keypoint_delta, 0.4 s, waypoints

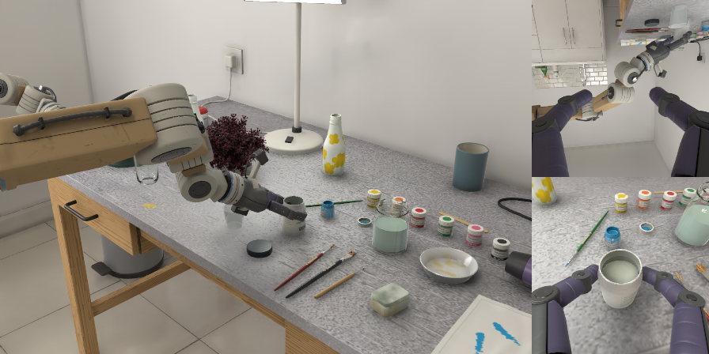R 49 537 1024, 75 50 43, 50 0 -87, 40, tips 0 -29 145, 0 28 145. L -336 426 1074, 74 21 -64, 65 0 76, 64, tips 0 41 146, 0 -40 147. Camera 589, 0 42 91, 100 1 0

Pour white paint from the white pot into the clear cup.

R497486503506504485490504511t500526491i500464485 L500500500i500500500
